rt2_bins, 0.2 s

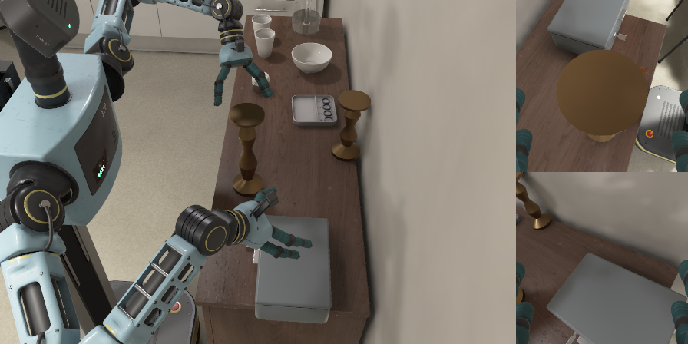R 505 -121 289, 60 56 -57, 55 -81 -22, 112, tips 19 -66 131, 19 66 131, -19 66 131, -19 -66 131. L 389 272 297, 23 -63 -74, -94 -34 0, 112, tips 18 66 131, 19 -66 131, -19 -66 131, -19 66 131. Camera 498 -719 1052, -5 69 -72, 100 7 0

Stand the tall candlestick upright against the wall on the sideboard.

0 128 128 128 128 128 128 0 128 128 128 128 128 128 128 128 128 128 128 128 131 120 117 128 128 128 0 128 128 128 128 128 128 128 128 128 128 128 128
